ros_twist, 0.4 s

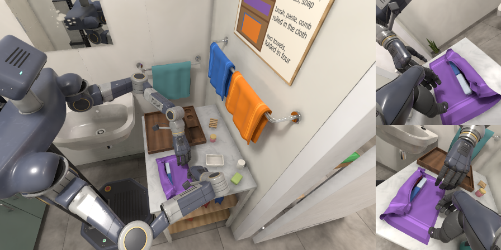R 523 -183 51, -24 0 -97, 0 100 0, 44, tips 15 17 125, 21 76 125, 4 76 125, -12 77 122, -28 78 109. L 486 -47 62, -6 0 -100, -8 100 0, 44, tips 15 -18 124, 21 -76 125, 4 -76 125, -12 -76 122, -27 -79 109. Base. Camera 429 -530 850, 15 66 -74, 97 -23 -1

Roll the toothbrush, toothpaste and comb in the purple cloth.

right_twist: {linear: {x: 0.004, y: 0.000, z: 0.001}, angular: {x: 0.01, y: -0.05, z: 0.00}}
right_gripper: {position: 0.044}
right_thumb: {thumb_x: 0.000, thumb_y: 0.000, thumb_z: 0.000}
right_index: {index_x: 0.000, index_y: 0.000, index_z: 0.000}
right_middle: {middle_x: 0.000, middle_y: 0.000, middle_z: 0.000}
right_ring: {ring_x: 0.000, ring_y: 0.000, ring_z: 0.000}
right_little: {little_x: 0.000, little_y: 0.000, little_z: 0.000}
left_twist: {linear: {x: 0.076, y: 0.044, z: -0.019}, angular: {x: -0.02, y: 0.32, z: -0.14}}
left_gripper: {position: 0.044}
left_thumb: {thumb_x: 0.000, thumb_y: 0.000, thumb_z: 0.000}
left_index: {index_x: 0.000, index_y: 0.000, index_z: 0.000}
left_middle: {middle_x: 0.000, middle_y: 0.000, middle_z: 0.000}
left_ring: {ring_x: 0.000, ring_y: 0.000, ring_z: 0.000}
left_little: {little_x: 0.000, little_y: 0.000, little_z: 0.000}
cmd_vel: {linear: {x: 0.000, y: 0.000}, angular: {z: 0.000}}
